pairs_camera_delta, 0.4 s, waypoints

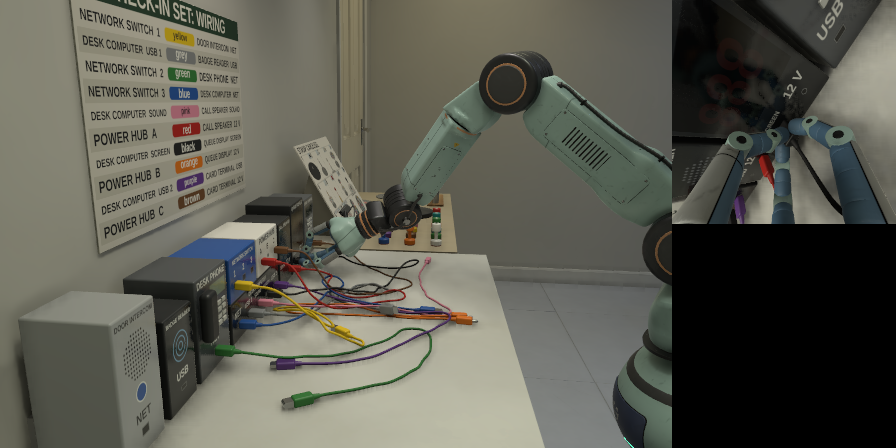R -71 74 1232, -85 44 30, 48 87 9, 7, tips 0 -2 143, 16 6 145, -15 7 145. Base. Camera 381, -1 -98 -22

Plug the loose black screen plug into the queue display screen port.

position x=-1 y=+1 z=+0 rotation rx=+0.0 ry=-0.1 rz=+0.0 grip=-7 thumb thumb_x=+0 thumb_y=+2 thumb_z=-2 index index_x=-5 index_y=-2 index_z=-2 middle middle_x=+4 middle_y=-2 middle_z=-2 | base forward=+0 left=+0 turn_left=+0.0
